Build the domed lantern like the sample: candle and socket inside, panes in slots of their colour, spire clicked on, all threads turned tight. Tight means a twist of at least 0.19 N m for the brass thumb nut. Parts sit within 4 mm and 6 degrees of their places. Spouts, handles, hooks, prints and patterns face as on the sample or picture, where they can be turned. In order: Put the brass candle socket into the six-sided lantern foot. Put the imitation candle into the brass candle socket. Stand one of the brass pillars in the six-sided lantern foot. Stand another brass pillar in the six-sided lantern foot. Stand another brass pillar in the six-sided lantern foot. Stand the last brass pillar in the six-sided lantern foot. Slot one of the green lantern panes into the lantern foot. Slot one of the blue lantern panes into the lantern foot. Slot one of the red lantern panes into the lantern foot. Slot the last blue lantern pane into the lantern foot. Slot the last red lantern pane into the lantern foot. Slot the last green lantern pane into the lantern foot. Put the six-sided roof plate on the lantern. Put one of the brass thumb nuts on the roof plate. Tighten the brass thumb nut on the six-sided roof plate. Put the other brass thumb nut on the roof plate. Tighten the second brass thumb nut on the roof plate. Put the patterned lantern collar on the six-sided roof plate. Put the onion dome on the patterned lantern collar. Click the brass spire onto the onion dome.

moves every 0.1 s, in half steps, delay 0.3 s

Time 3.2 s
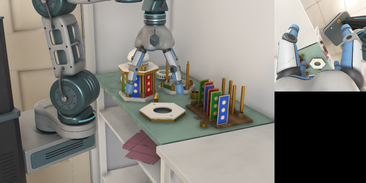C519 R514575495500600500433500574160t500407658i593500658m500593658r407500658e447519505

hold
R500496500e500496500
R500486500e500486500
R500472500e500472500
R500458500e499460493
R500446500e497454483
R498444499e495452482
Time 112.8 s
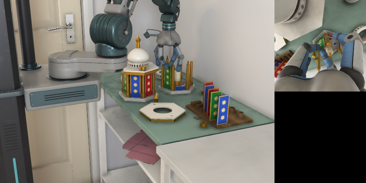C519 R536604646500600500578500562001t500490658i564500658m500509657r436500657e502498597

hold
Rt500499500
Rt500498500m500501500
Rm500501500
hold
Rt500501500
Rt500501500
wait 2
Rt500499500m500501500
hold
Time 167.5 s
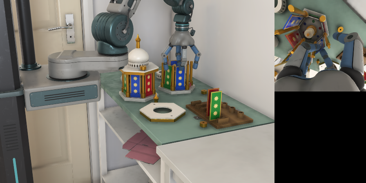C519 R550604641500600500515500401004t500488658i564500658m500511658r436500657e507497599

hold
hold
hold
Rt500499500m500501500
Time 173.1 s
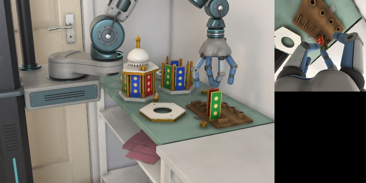C519 R571599564502600494528494404008t500487658i564500658m500513658r436500657e509494560

R498512506
R498510506
R498506506
R500504504
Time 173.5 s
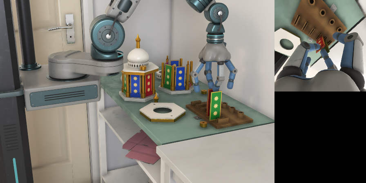C519 R571603565502600494527494404008t500487658i564500658m500513658r436500657e511495561

hold
hold
hold
R500500500t500504500m500496499
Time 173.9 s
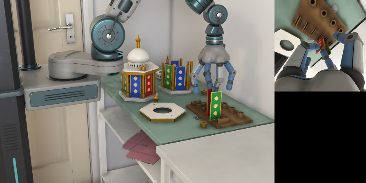C519 R570604566502600494527494404008t500487658i564500658m500513658r436500657e512496561

hold
Rm500496499
Rm500496499
Rt500501499m500495499
Rt500502499
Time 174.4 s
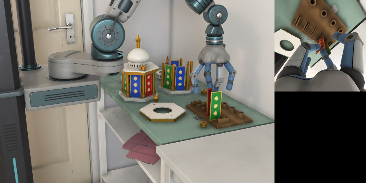C519 R570604566502600494527494404003t500489658i564500658m500511657r436500657e512496561

Rt500503498m500495498
Rm500494497
Rt500505497
hold
hold
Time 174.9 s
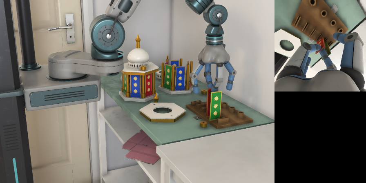C519 R570604566502600494527494404000t500490658i564500658m500509657r436500657e512496561

R500490500
R500478502
R500458502
R498440506
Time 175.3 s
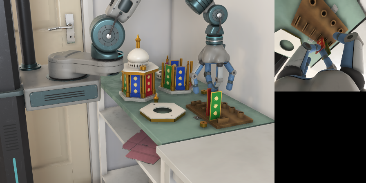C519 R570604566502600494527494404000t500490657i564500658m500508657r436500657e512496561

R497424518500496500500
R495418536500492502500e468484503
R493426560500482502500e475490514
R490440579502472502500
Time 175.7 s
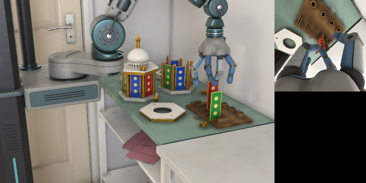C519 R570596566502600494527494404000t500490657i564500658m500508657r436500657e508493561

R488456597502464504500
R487466605502462504500
R489474605502464504500
R489476605502464502500
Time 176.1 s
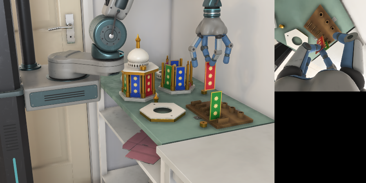C519 R569580578502600495539494408000t500490657i564500658m500508657r436500657e502490564

R489476605502464502500
R487472605502464502500
R490468603504464502500
R492468604504464502500
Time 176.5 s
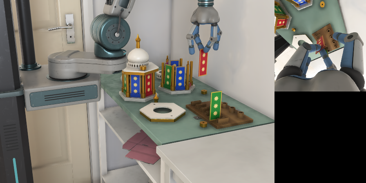C519 R566574600501600496562496422000t500490657i564500658m500508657r436500657e502490573

R492474604502464502500
R490480603502464500500
R488490599502470500500
R489500589502476500500
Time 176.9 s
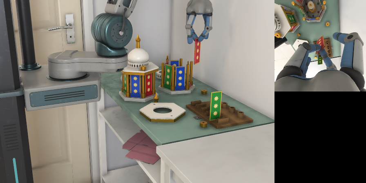C519 R564567623500600498581499441000t500490657i564500658m500508657r436500657e504492584

R492520568502486500500
R494540544502494500500
R499564518e513516507
R500580506
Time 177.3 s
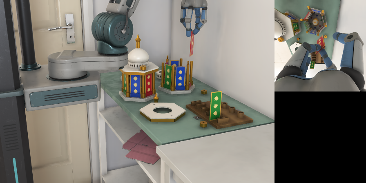C519 R561565644500600499592500461000t500490657i564500658m500508657r436500657e507496597

R500586498
R500578498
R500560500
R500542500
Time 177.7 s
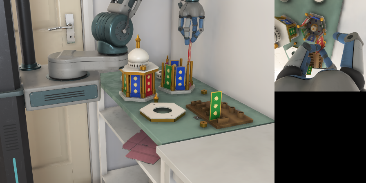C519 R561577650500600500593500464000t500490657i564500658m500508657r436500657e509499601

R500526500
R500516498
R500510498
R500508500
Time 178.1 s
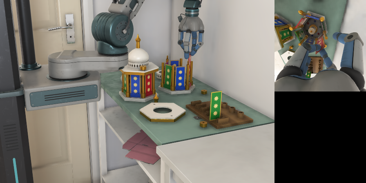C519 R561591650500600500593500463000t500490657i564500658m500508657r436500657e512502603

R500504500
hold
hold
hold
